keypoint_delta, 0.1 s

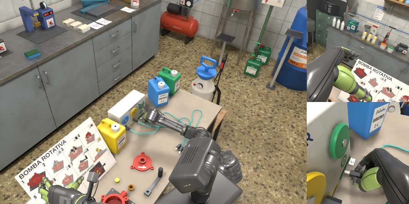R -6 1165 1138, -47 85 22, 57 10 82, 4, tips 15 34 124, 16 62 125, 7 43 71, -10 41 63, -21 39 57. L -270 774 462, -25 52 82, 97 18 19, 96, tips 15 12 123, 21 -106 124, 4 -106 125, -13 -107 122, -28 -104 102. Base. Camera 1180, 3 66 75, 100 -4 0

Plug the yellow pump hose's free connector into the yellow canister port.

R506511493490490513485489506t501509497i501493498m500500497r500500497l501501498 L500500501500500499500500499 B500500500
